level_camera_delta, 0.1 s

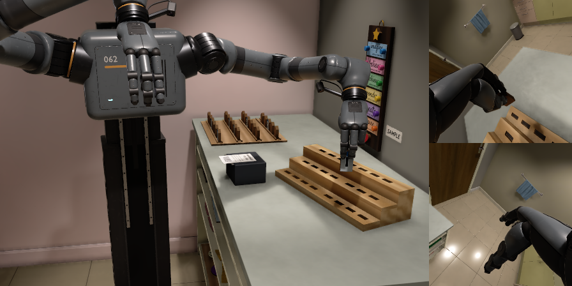R -129 161 839, 0 100 0, 29 0 -96, 96, tips 17 -13 122, 29 106 123, 6 107 125, -18 107 121. L 343 371 1078, 0 100 0, 17 0 99, 7, tips 17 -35 123, 24 -58 125, 6 -58 125, -14 -43 57. Base. Camera 1400, 0 30 95, 100 1 0

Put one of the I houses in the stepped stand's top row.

R499498504499500500500 L499499503499500500493t503475490i499515494m500512494r500500500 B499500501
